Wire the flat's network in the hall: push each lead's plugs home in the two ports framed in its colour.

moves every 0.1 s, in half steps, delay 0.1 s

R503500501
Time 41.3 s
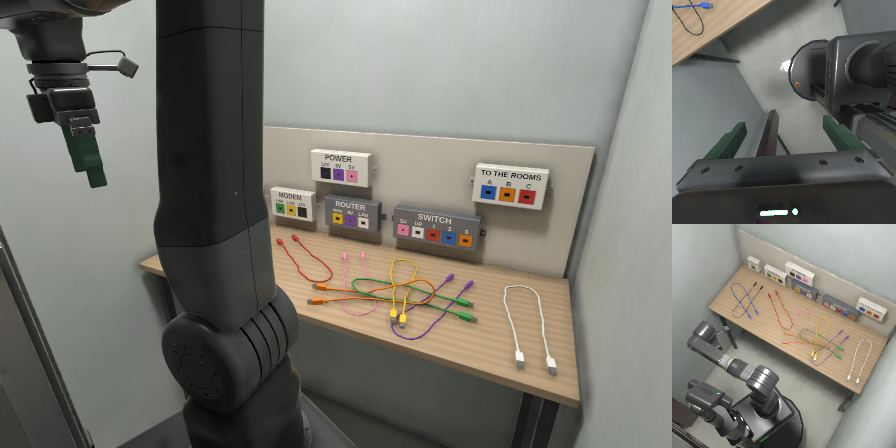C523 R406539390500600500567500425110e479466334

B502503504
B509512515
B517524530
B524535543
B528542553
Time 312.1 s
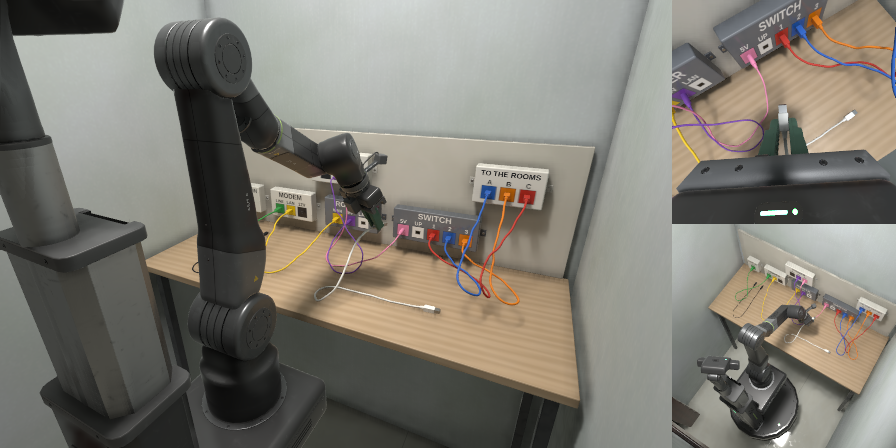C523 R527599477536588533568500426013e457498398

R513524576502444499500
R491506574502456499500
R467492571500470500500
R443502571
R432522570500496500500
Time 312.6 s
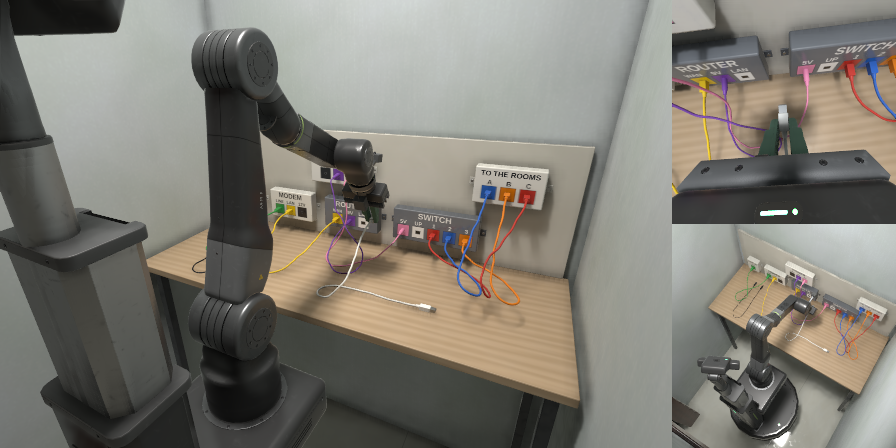C523 R522602498522588543589500454013e462500410

R440548566
R460566559
R489562554
R509542548
R514522533
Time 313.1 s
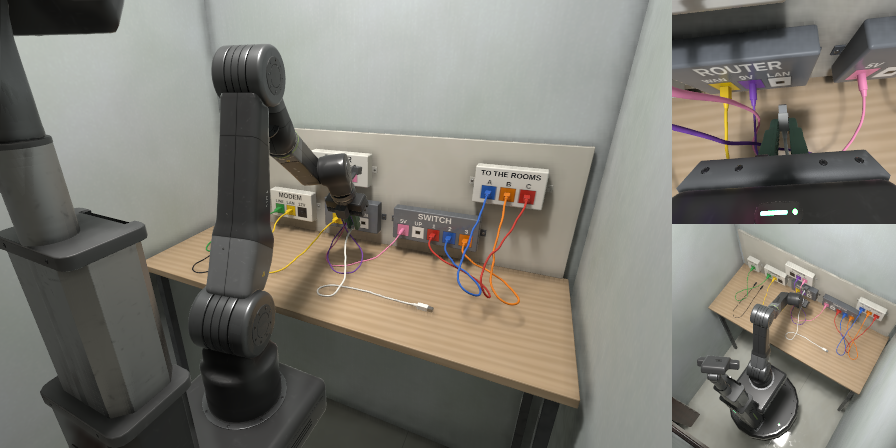C523 R514617514522588543589500454013e465506428

R510506517502500499500
R505500504
R500498500
R500498500
hold
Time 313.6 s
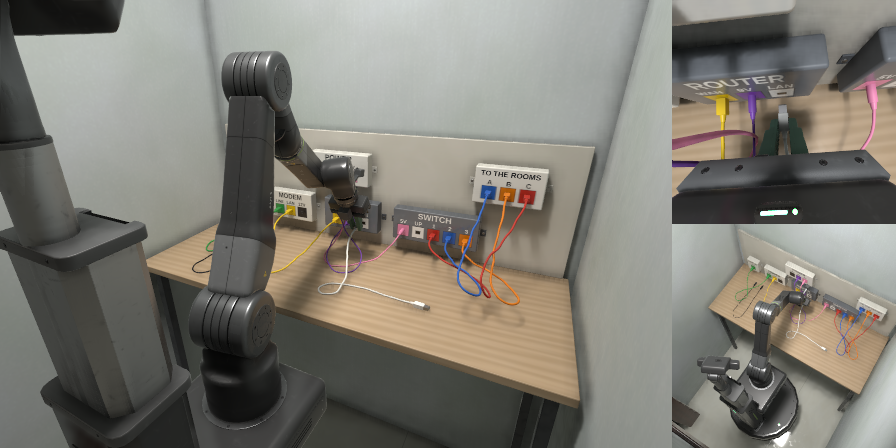C523 R515618517522587543589500454013e466507431

hold
hold
R501498497
R502498495
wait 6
R503500510
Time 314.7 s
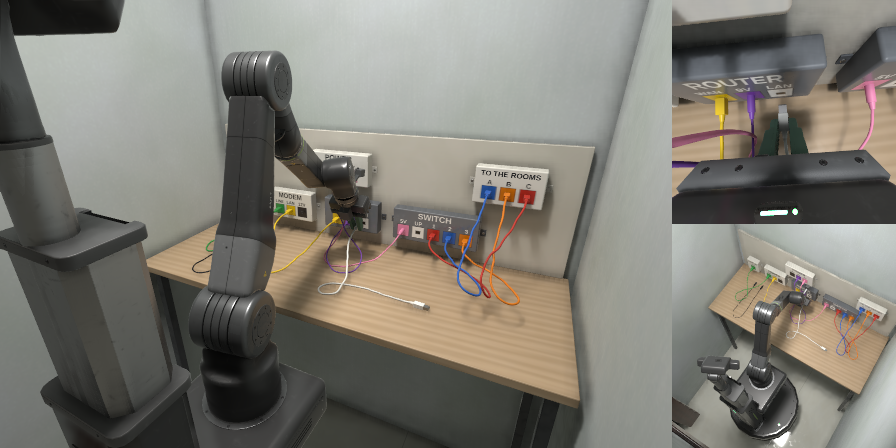C523 R515618517522587543589500454013e466507431

R506500519
R507500517
R506500510
R505502509
R505504509
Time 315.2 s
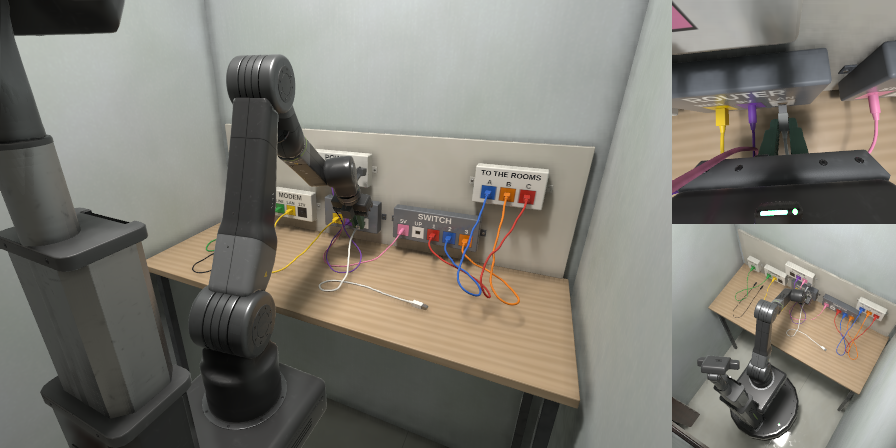C523 R517618521522587543589500454013e467509434

R506500510
R507498512
R507498512
R506498510
hold
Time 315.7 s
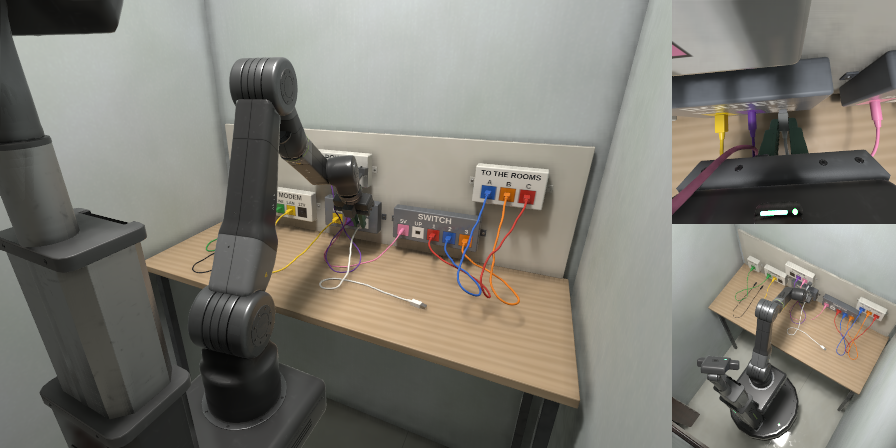C523 R518618523522588542589500454013e468509436

hold
hold
R509498520
R513498527
R511498524
hold
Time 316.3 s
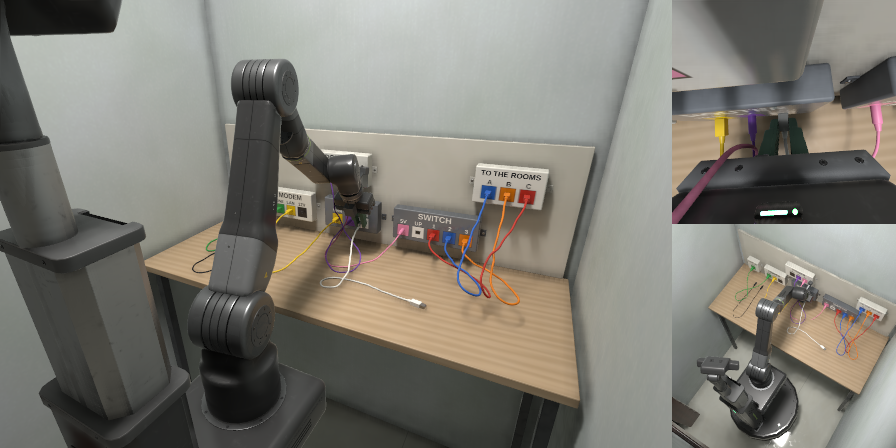C523 R519618524521589541589500454013e469510438

R510498522
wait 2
R512498525
R513496527
hold
R512496525
R505496513
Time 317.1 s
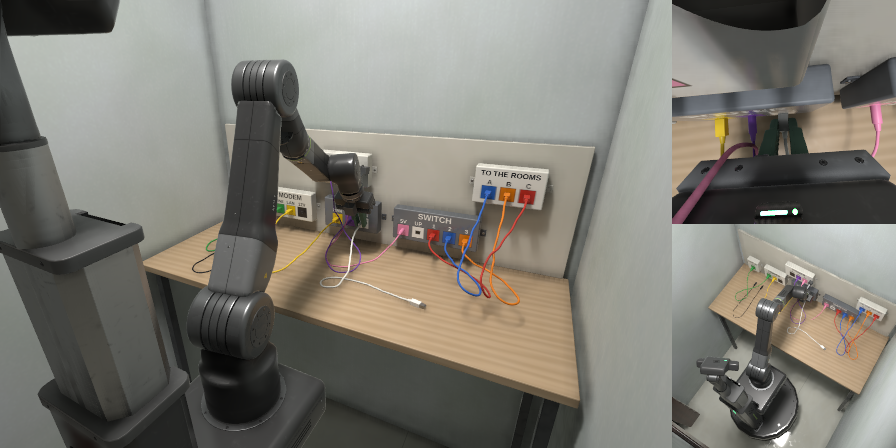C523 R519618524521589540589500454013e469511438

R501496502
R499496498
hold
hold
R500496500502500499511
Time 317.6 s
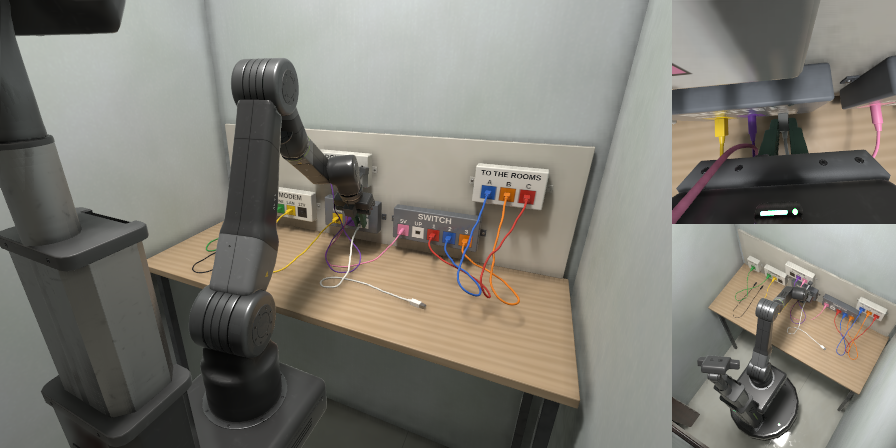C523 R519618524522588542589500454013e468510437

hold
hold
hold
hold
hold
hold
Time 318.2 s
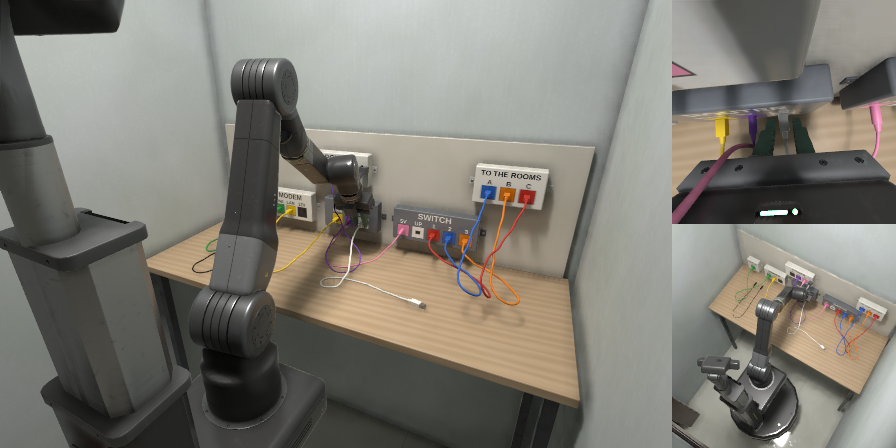C523 R519618524522587543589500454024e468510436

hold
R494486490
R490472478
R487458461
R487452443
R494454423
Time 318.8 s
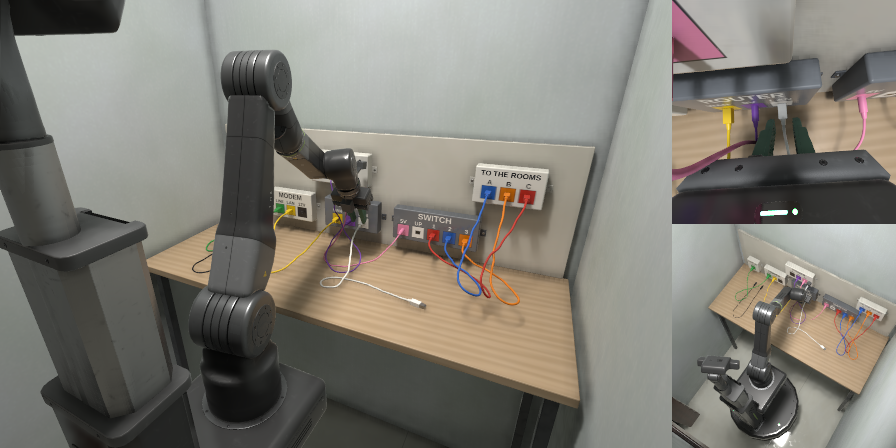C523 R516610516522587543589500454024e465505426

R501462408498500501500
R504468401
R506470400498502501506
R509478410499510503500
R513488421499522503500
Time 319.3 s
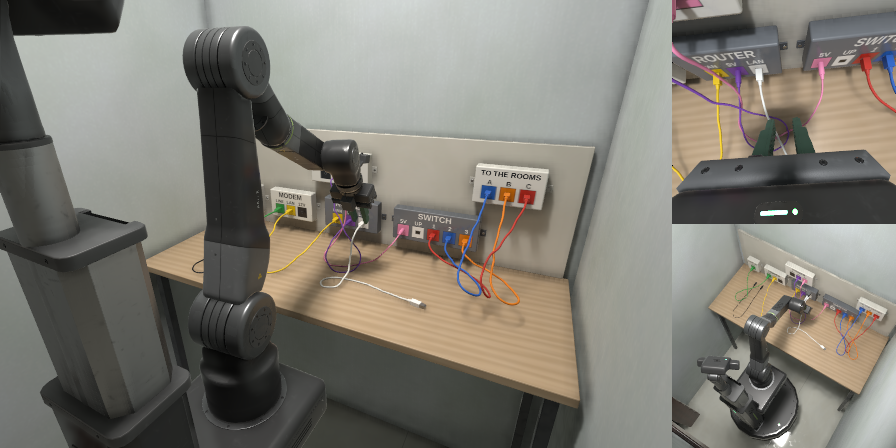C523 R517601490523588542587501452024e459499403

R517502436501538502500
R521512447503552501500
R523518455503558501500
R525518459504558503500
R526518456505558502500
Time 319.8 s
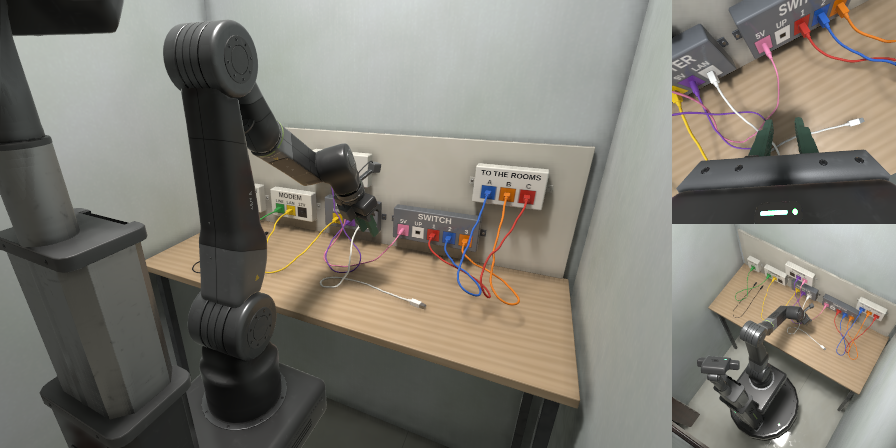C523 R523604475538588530556504417030e457498398

R526518456504558500500
R527518458504558500500
R527518458504560500500
R527518458504560500500
R527518458505558497500
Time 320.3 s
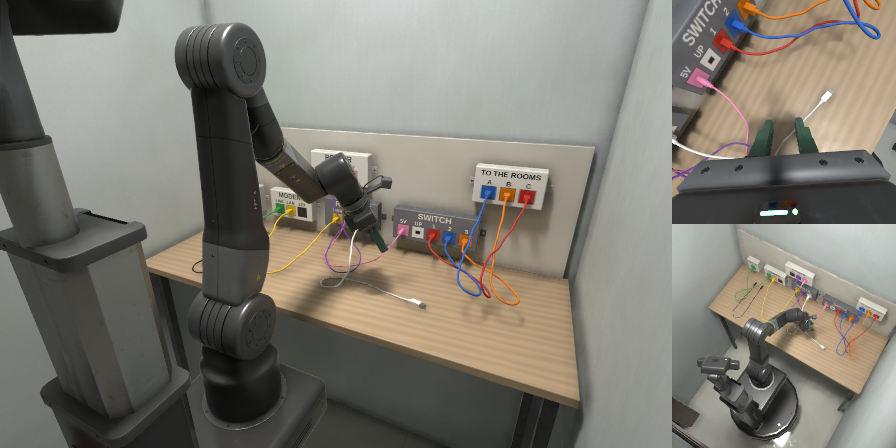C523 R531609463549587508503508400030e460499403

R528518457505558497500
R530518456503558498500
R531518457503558498500
R529520458503556496500
R527530462503546496500
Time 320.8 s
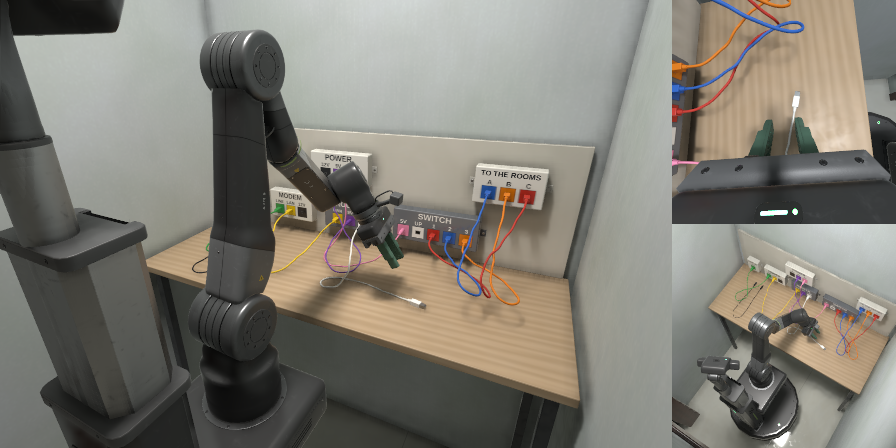C523 R539615451549586484450512414030e467501412

R525540467503532496500
R518538479501518497500
R510530490500506500500
R503516494
hold
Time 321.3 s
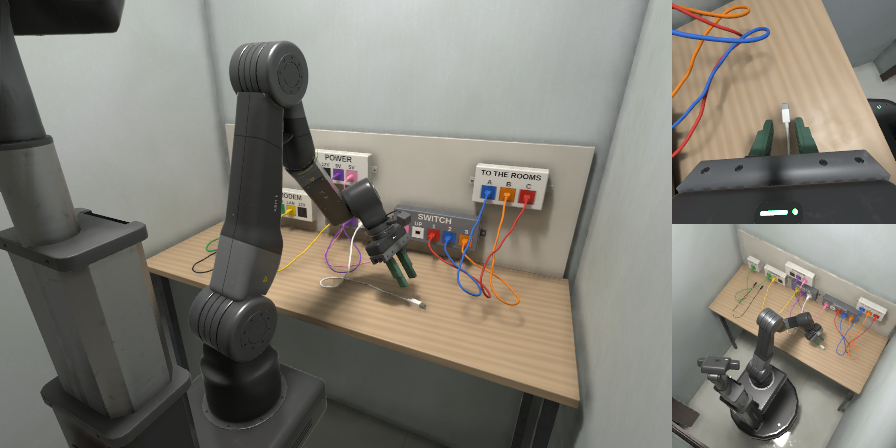C523 R544624446547585477437514423030e474504419

hold
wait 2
R498500501
R499500503
hold
hold
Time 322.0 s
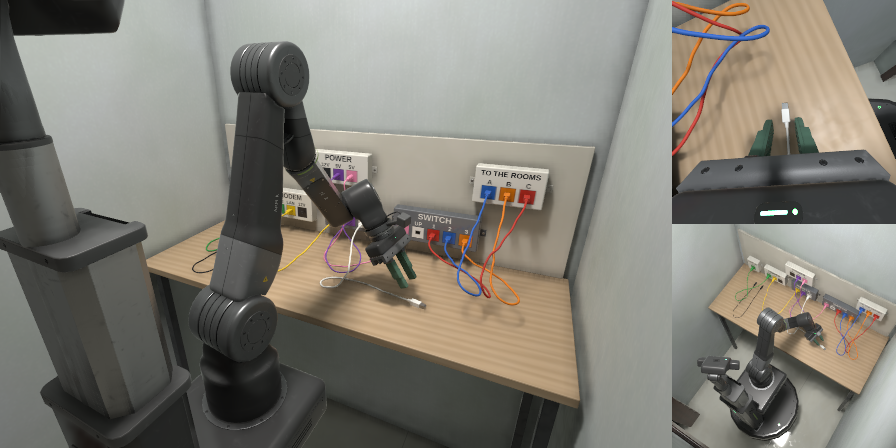C523 R543624446547585477438514423030e474504419

hold
R505510497497500504497
R510522494494500510500
R517534493492500514500
R519540494490500515500
R513538495492498511500
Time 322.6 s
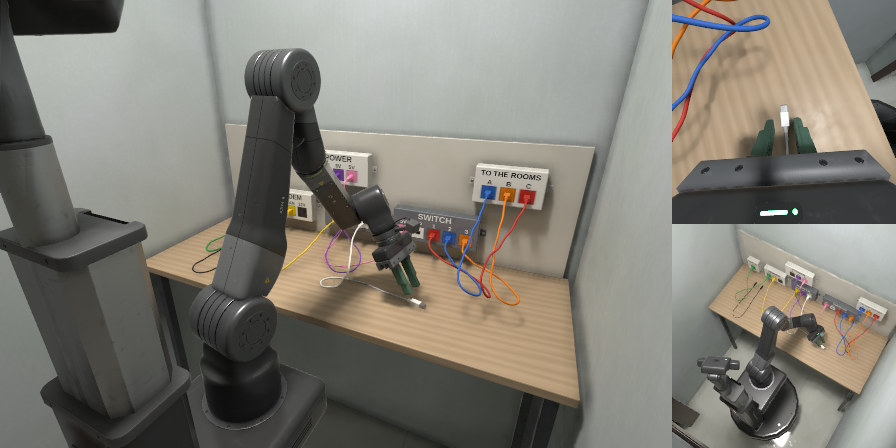C523 R547631445539588472437503423027e481508426

R505532497
R499524498499500503500
R497516499
R499506498
R499502498
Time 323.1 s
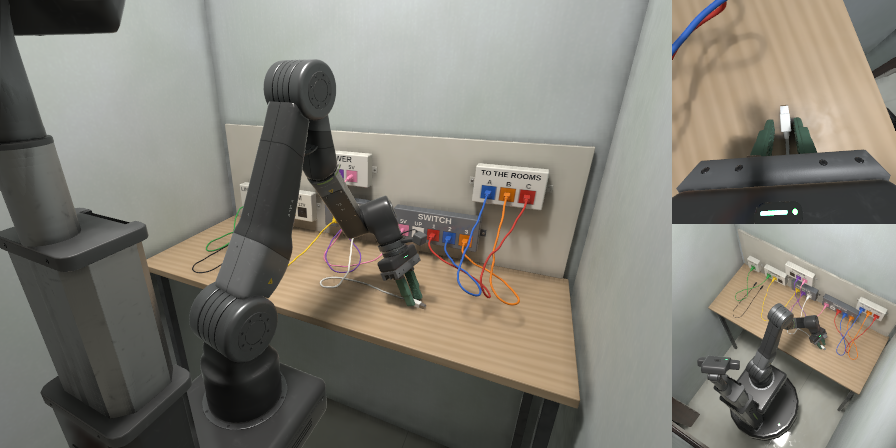C523 R548637445536588470437500422027e485511430

hold
R498498501499500498473
hold
R499498498
hold
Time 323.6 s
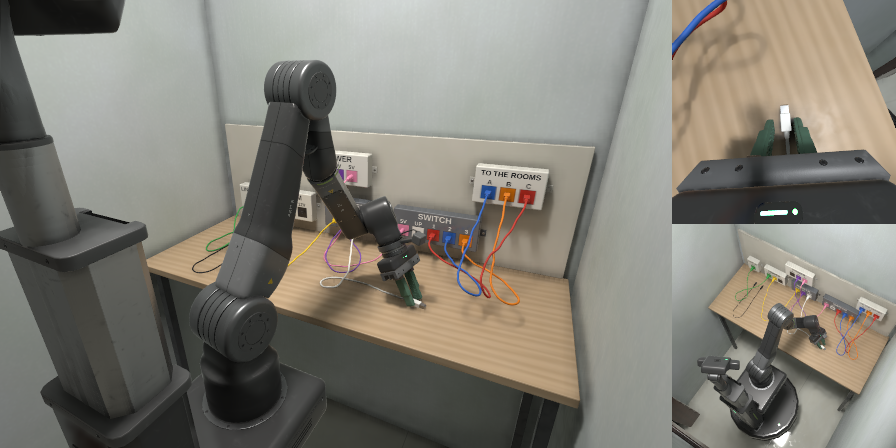C523 R548637445537588470437500422024e485511430

hold
hold
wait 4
R496484500
R493464504
R491440508502496499500
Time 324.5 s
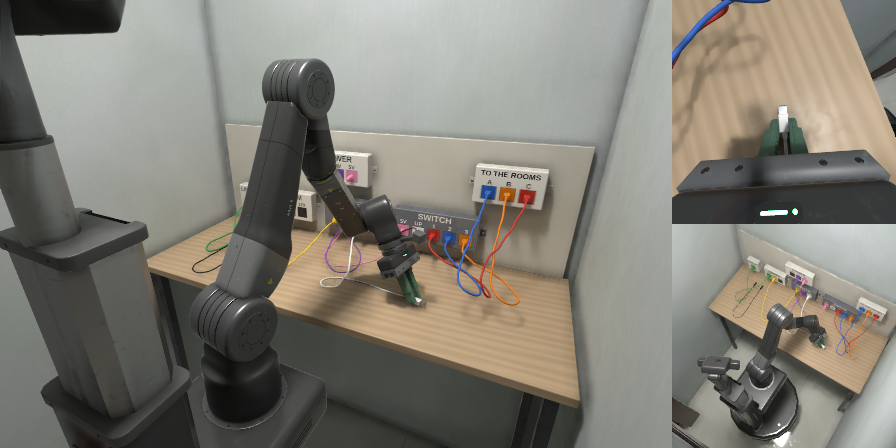C523 R547633445537588470437500422013e483509428

R490424510500488500500
R492422511500472500500
R497430515500456500500
R501434518500448500500
R504440519500444500500
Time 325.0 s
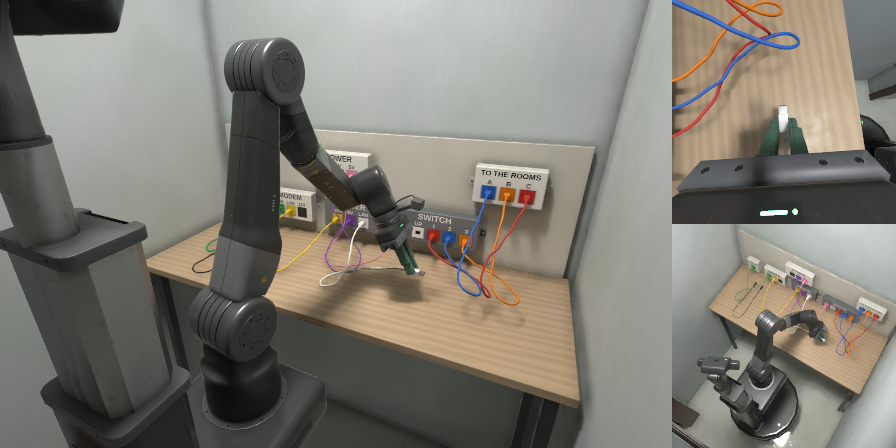C523 R546613450544588483465500406013e470502413

R503456526499442498500
R503474537499442498500
R505492550500440500500
R505504557500440500500
R504510560500442500500
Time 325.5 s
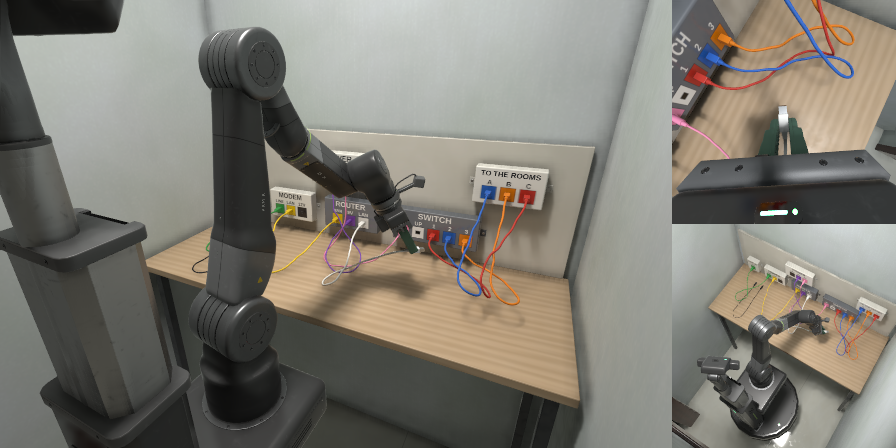C523 R547608461547588509520500402013e466500407

R504510560502442499500
R506510559502440499500
R507510561499440498500
R507510561499442498500
R508510560500442500500
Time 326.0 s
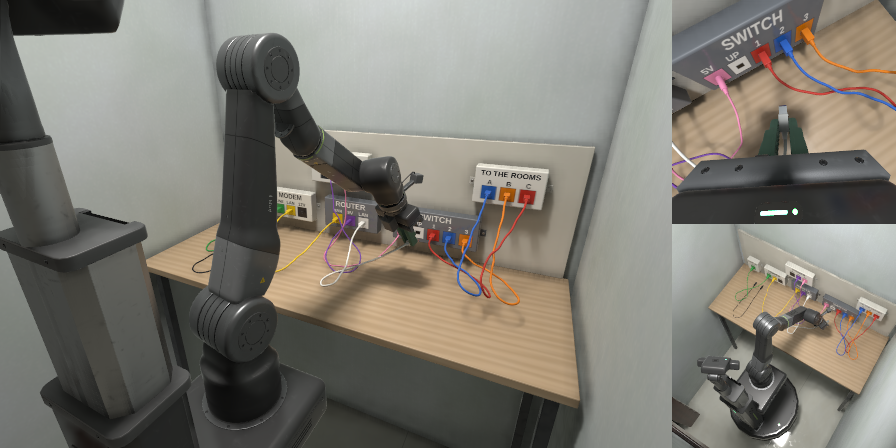C523 R549611478535587533569499428013e472502413

R511514560500448500500
R514520561502456499500
R518524556502472499500
R518524549500488500500
R512516534
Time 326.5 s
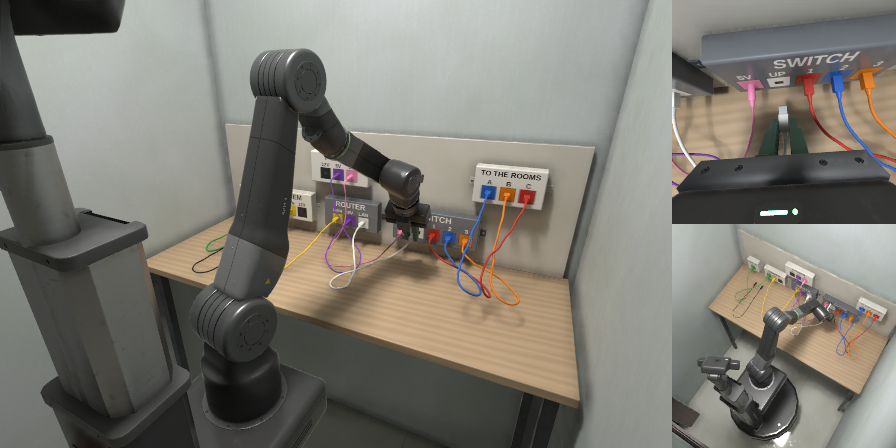C523 R554617494523587543589500454013e482508425

R508504518
R503498505
hold
hold
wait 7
R502498508
